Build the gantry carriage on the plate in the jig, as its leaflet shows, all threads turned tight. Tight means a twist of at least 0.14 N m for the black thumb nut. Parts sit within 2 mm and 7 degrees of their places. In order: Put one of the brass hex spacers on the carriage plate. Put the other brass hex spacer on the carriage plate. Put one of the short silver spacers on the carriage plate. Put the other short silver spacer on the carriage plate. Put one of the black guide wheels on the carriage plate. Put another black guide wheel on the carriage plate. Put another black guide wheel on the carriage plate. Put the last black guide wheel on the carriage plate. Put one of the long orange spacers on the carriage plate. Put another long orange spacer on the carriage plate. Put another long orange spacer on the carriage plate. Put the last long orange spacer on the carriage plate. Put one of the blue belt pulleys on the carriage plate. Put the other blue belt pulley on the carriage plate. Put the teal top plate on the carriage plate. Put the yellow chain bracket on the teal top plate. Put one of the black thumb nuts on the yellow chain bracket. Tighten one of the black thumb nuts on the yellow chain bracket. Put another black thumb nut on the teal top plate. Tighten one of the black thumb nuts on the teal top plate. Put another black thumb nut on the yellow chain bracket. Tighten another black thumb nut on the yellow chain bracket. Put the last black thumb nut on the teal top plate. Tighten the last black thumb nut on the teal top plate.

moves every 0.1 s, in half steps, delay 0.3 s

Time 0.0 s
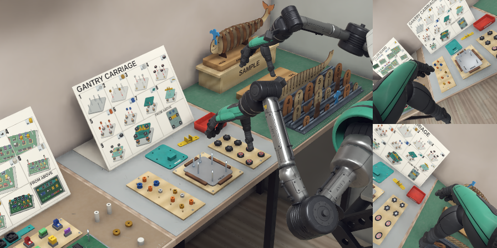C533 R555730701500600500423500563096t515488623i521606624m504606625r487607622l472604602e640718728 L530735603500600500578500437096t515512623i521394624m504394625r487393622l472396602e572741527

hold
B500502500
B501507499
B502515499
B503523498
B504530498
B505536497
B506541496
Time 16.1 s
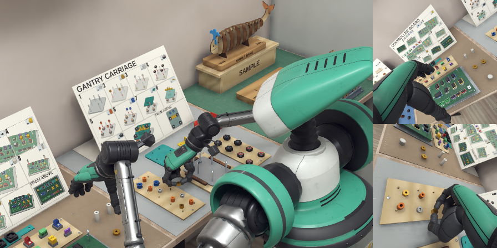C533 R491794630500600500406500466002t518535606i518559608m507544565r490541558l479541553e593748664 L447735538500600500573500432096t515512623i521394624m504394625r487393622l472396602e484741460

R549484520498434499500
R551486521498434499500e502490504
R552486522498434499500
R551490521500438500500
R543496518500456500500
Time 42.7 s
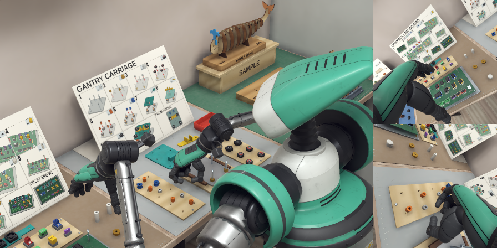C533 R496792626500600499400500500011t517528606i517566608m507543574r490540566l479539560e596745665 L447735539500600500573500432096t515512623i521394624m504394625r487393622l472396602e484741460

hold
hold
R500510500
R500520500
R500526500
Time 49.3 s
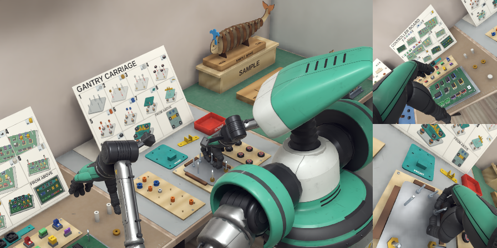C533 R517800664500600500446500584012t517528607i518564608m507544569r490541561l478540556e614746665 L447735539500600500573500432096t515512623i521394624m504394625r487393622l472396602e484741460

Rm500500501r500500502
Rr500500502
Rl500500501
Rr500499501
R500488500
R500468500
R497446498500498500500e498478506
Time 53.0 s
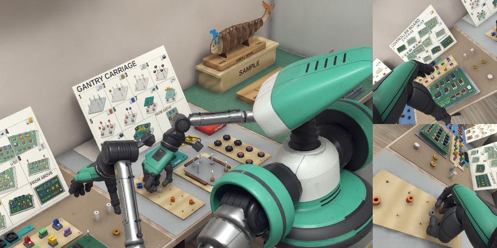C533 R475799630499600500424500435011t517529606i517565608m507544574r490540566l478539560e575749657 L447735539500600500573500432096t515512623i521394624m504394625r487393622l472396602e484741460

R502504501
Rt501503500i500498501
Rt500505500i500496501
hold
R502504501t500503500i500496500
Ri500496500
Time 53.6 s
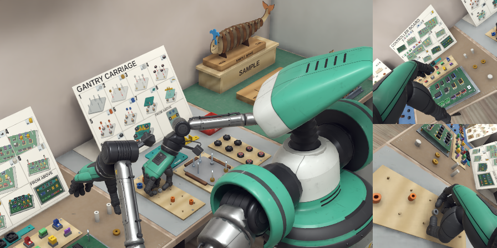C533 R475802630499600500424500435010t517529606i518565607m507544574r490540566l478539560e575750657 L447735538500600500573500432096t515512623i521394624m504394625r487393622l472396602e484741460

Rt500501500i500496501
Rt500502500i500496501
Rt500499500i500499500
Rt501502498i501498498m500500497r500500498l501501498
Rr500500497
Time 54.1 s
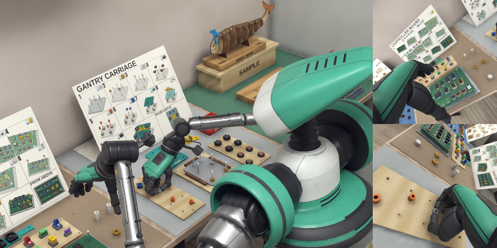C533 R475802630499600500424499435003t517534606i518560607m507544574r490540566l478539560e575750657 L447735538500600500573500432096t515512623i521394624m504394625r487393622l472396602e484741460

Rt501504498i501497499m500500497l501500497
Rt500503499i500497500m500500497r500500497l500500498
Rm500500497r500500497l500500498
Rm500500497r500500497l500500498
Rm500500497r500500497l500501498
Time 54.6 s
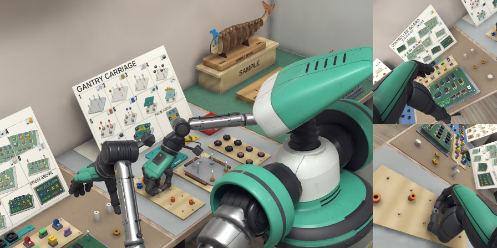C533 R475802630499600500424499435002t518535605i519559606m507544571r490540563l479540557e575750657 L447735539500600500573500432096t515512623i521394624m504394625r487393622l472396602e484741460

R502502501m500500497r500501498l500501498
R502490501e499488504
R504478505m500501498r499501499l500501498
R517464514500498500500
R539460525500496500500
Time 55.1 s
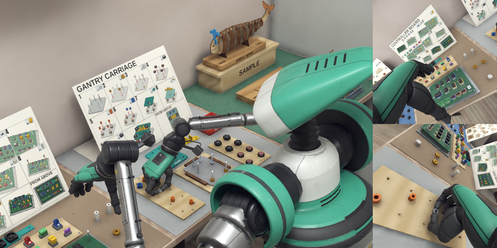C533 R475802630499600500424499435002t518535605i518559607m507544566r490540559l479540554e575750657 L447735538500600500573500432096t515512623i521394624m504394625r487393622l472396602e484741460

R558460540500494500500i501496498r500501499
R570464550500490500500
R576470552501488498500
R576474552499488497500e565482521
R569478547498490499500
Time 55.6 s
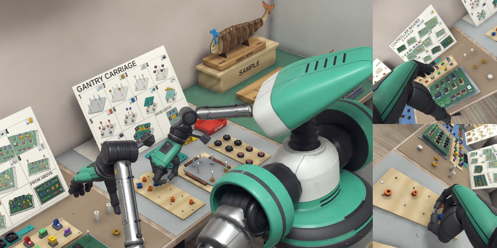C533 R483794635499600501425500433002t518535605i518558607m507545564r490542558l478541552e582746661 L447735538500600500573500432096t515512623i521394624m504394625r487393622l472396602e484741460

R559484541498492499500
R544494531
R529500521
R514502511
R505502503
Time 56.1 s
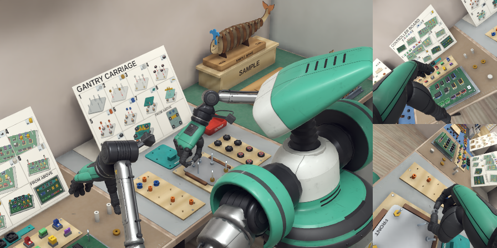C533 R502787648499600501432500427002t518535605i519558607m507545564r490542557l478541552e599743666 L447735539500600500573500432096t515512623i521394624m504394625r487393622l472396602e484741460

hold
hold
R500506500
R500512500
R500522500500498500500
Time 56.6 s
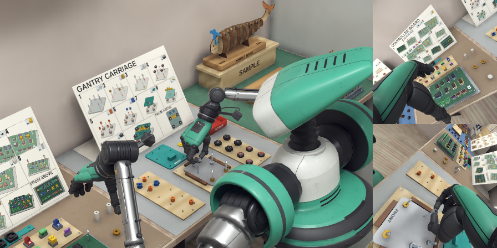C533 R506787651499600500432500426002t518535605i519558607m507545564r490542557l478541552e603743667 L447735539500600500573500432096t515512623i521394624m504394625r487393622l472396602e484741460

R499528502
R500536500
R500542500
R500536500
R500526500t500502500i500497499
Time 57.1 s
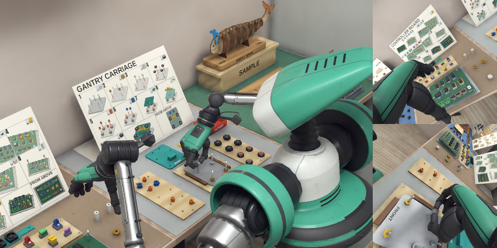C533 R505793651500600500433500426002t518535605i519558607m507545564r490542557l478541552e602745666 L447735539500600500573500432096t515512623i521394624m504394625r487393622l472396602e484741460

R503514499t500501500i500499500
Rt500499500i500501500
R500500500t500499500
Rt500498500i500502500
Rt500497500i500503500
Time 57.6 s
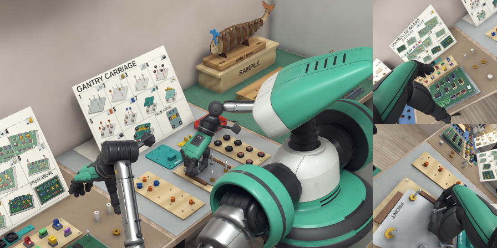C533 R506800651500600500433500426003t518534606i518558608m507545564r490542557l478541552e602748665 L447735539500600500573500432096t515512623i521394624m504394625r487393622l472396602e484741460

Rt500495500i499506500m500500502r500500501l500499501
Rt500497500i499507500m500499505r500500502l501498503
Ri499507501m500500506r500497504l500499503
Rm499500506r500498506l501498503
Ri499505502m499499505l501498503
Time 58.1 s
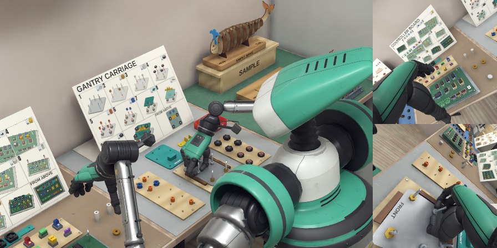C533 R505800651499600500433500426009t518529606i518562607m507545565r490542558l478541553e602748665 L447735539500600500573500432096t515512623i521394624m504394625r487393622l472396602e484741460

Rr500501503l501499503
Ri498505503m500500502r500500502
Rr500500502
Ri498506503l500500501
R497498498
R497482498l500501501e499486504
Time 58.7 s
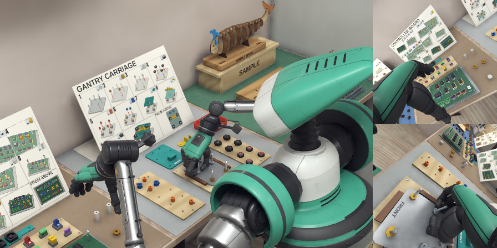C533 R506800651499600500433500426010t518529606i518564607m506544574r490540565l479538558e602748665 L447735539500600500573500432096t515512623i521394624m504394625r487393622l472396602e484741460

R497462498t500497500i498509502
R500438500t499495501
R512428508501504498500i500501499
R541448529500514500500i500498498
R568480549499526502500t500499500
R583506559499534502500
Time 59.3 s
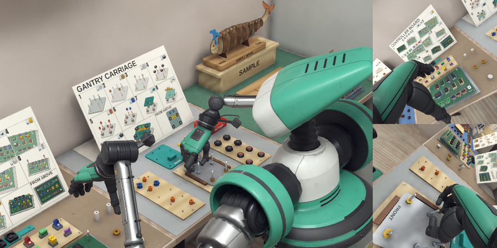C533 R505792651499600500433500426017t517526606i516573609m506544574r490540566l479539559e602744666 L447735538500600500573500432096t515512623i521394624m504394625r487393622l472396602e484741460

R583516559499538502500i500499500
R582522558497540501500
R578526556497538501500
R572524551499532502500
R560520544502526501500
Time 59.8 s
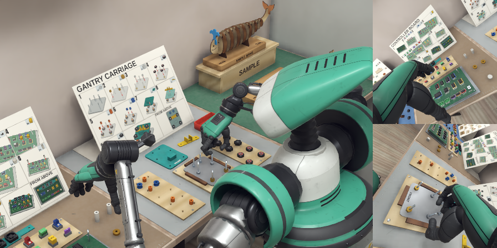C533 R523787664498600501417499444019t517523607i517571607m506544574r490540566l479539559e624739665 L447735539500600500573500432096t515512623i521394624m504394625r487393622l472396602e484741460

R543516533500516500500
R527512520
R515508510
hold
hold
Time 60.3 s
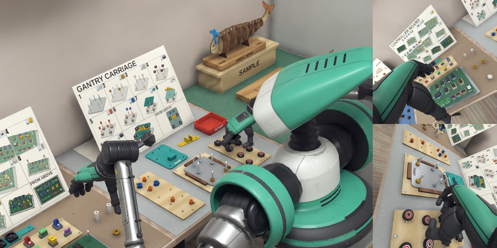C533 R540793676497600500405497469019t517524607i517570608m506544574r490540566l479539559e641733659 L447735539500600500573500432096t515512623i521394624m504394625r487393622l472396602e484741460

hold
R500510500
R500520500
R500528500500502500500
R500530500
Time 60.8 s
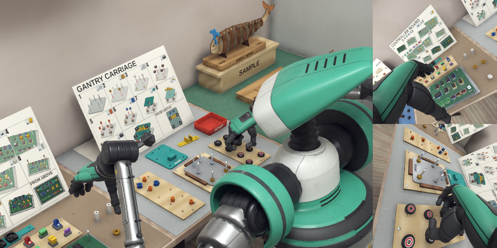C533 R542795678497600500405497469019t517524607i517570608m506544574r490540566l479539559e642733659 L447735539500600500573500432096t515512623i521394624m504394625r487393622l472396602e484741460

R500526500
R500518500
R501510498
hold
hold
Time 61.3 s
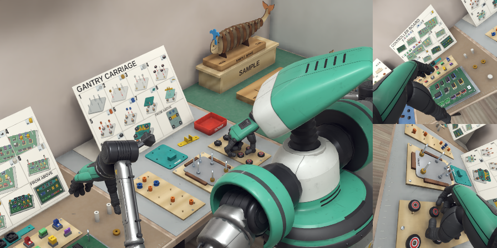C533 R542802678497600500405497470019t517524607i517570608m506544574r490540566l479539559e641735659 L447735539500600500573500432096t515512623i521394624m504394625r487393622l472396602e484741460

Rt500502500i500497500
Rt501508500i501492500
Rt501505500i500499500
Rt501503499i501498499m500500498r500500498l500500499
Ri500499499m500500497r500500497l500500497
Rm500500497r500500497
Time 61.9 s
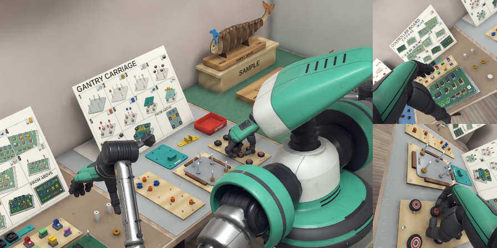C533 R542802678497600500405497470013t517527606i517566608m506544574r490540566l479539559e641735659 L447735538500600500573500432096t515512623i521394624m504394625r487393622l472396602e484741460

R500502500t500502500i500498500m500500497r500500497l501501497
Ri500498500m500500497r500500497
Ri500497500m500500497r500500497l501501498
R500500500t500503500m500500497l500500498
R500490500m500500497r500501498l500500498
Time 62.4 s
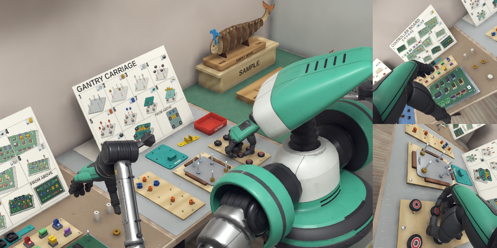C533 R542802678497600500405497470011t517529605i518566607m506544570r490540562l479540556e641735659 L447735538500600500573500432096t515512623i521394624m504394625r487393622l472396602e484741460

R500476500
R490456493502496501500e495486504
R476444482500492500500t501503499i501496499r500501499
R454448468501484498500
R437460454501478498500
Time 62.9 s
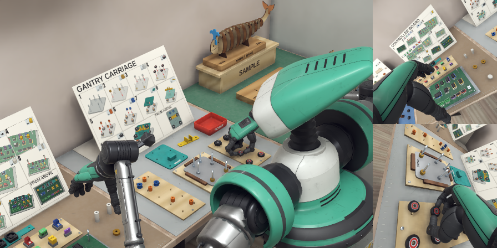C533 R542799677497600500405498470011t517529606i517565607m506544566r490541559l479540553e642735659 L447735539500600500573500432096t515512623i521394624m504394625r487393622l472396602e484741460

R425472446501474498500
R421480446501474498500
R422488444501474498500
R424492444500474500500e414516515
R430496450500478500500
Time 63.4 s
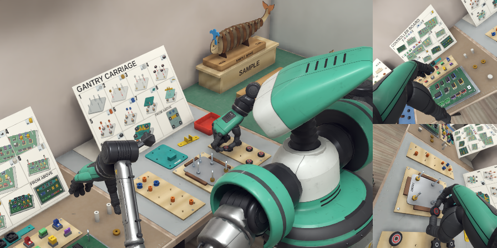C533 R526788666498600501412499452010t518529606i518564608m506544565r490541558l479540553e631737664 L447735539500600500573500432096t515512623i521394624m504394625r487393622l472396602e484741460

R441498459500484500500
R458504470500490500500
R473506480
R488504490
hold
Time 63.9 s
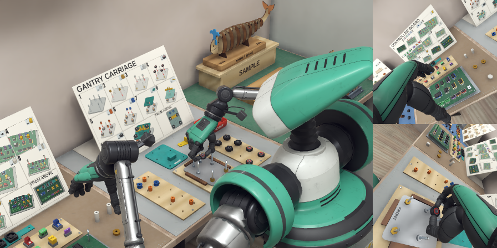C533 R508787653500600501423500436010t518529606i518564608m506544565r490541558l479540553e609742667 L447735539500600500573500432096t515512623i521394624m504394625r487393622l472396602e484741460

hold
R500508500
R500516500
R500530500
R502540501
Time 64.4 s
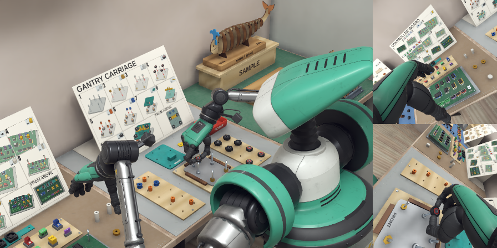C533 R505788651499600501424500436010t518529606i518564608m506544565r490541558l479540553e605743667 L447735539500600500573500432096t515512623i521394624m504394625r487393622l472396602e484741460

R500542500
R500532500t499503499i500498499
R500518500t500501500i500499500
R500506500t500499500i500501500
Rt500498500i500501500
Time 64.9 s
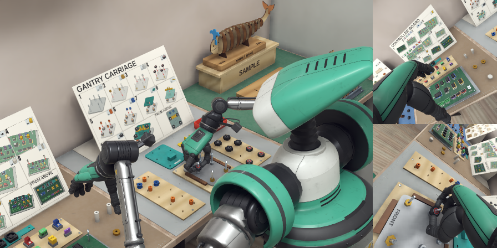C533 R505797651499600501424500435010t518529606i518564608m506544565r490541558l479540553e605746666 L447735539500600500573500432096t515512623i521394624m504394625r487393622l472396602e484741460

Rt500497500i500502500
Rt500497501i500503500
Rt500496500i500504500
Rt499498500i499503500m500500504r500499503l500499502
Rm500500506r500499504l501498503
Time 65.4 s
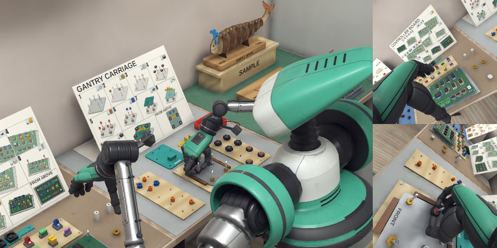C533 R505798651499600501424500435014t518527606i518566608m506544565r490541558l479540553e605747666 L447735539500600500573500432096t515512623i521394624m504394625r487393622l472396602e484741460

Rm500500506l500499505
Rm500500504r500500503
Rm500500503r500500503l500500503
hold
Rr500500502
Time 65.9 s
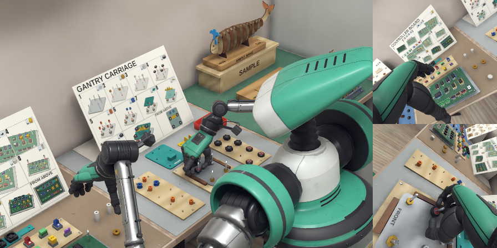C533 R505798651499600501424500436018t517524606i517570608m506544572r490540562l479539557e605747666 L447735539500600500573500432096t515512623i521394624m504394625r487393622l472396602e484741460

hold
R500496500
R500482500
R502464501e501480506
R509448504
R522444507500504500500
R545466515500524500500
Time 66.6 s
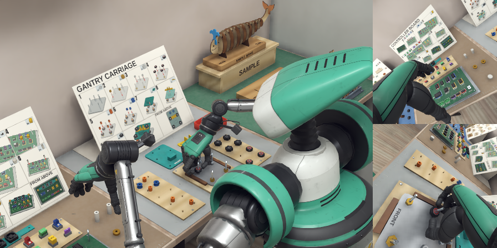C533 R505797651499600501424500436018t517524606i517570608m506544574r491540566l479539559e605746666 L447735539500600500573500432096t515512623i521394624m504394625r487393622l472396602e484741460

R568490523500544500500
R576506526499554502500
R574510526499556502500
R570512524499558502500
R568514523499558502500
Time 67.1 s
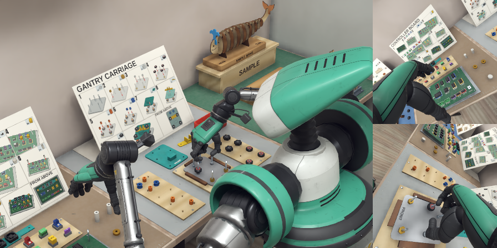C533 R515787655499600501414500450018t517524606i517570608m506544574r491540566l479539559e618740666 L447735539500600500573500432096t515512623i521394624m504394625r487393622l472396602e484741460

R570514524500558500500
R570514524500558500500
R566514524499552502500
R560514522499542502500
R547512516500526500500
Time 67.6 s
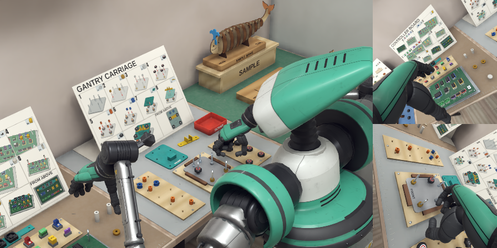C533 R534790662498600502400498502018t517524606i517570608m506544574r491540566l479539559e643732659 L447735539500600500573500432096t515512623i521394624m504394625r487393622l472396602e484741460

R531510511
R516506505498504499500
hold
R500500500501500498500
hold
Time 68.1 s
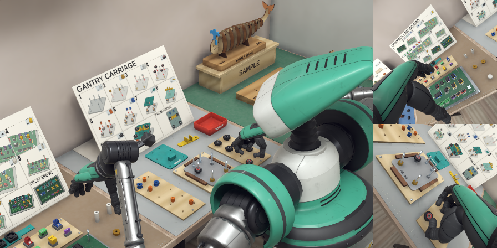C533 R548794667497600502406496533018t517524606i517570608m506544574r491540566l479539559e654724651 L447735538500600500573500432096t515512623i521394624m504394625r487393622l472396602e484741460

hold
R500510500
R497520501
R499528502
R500532500499500502500
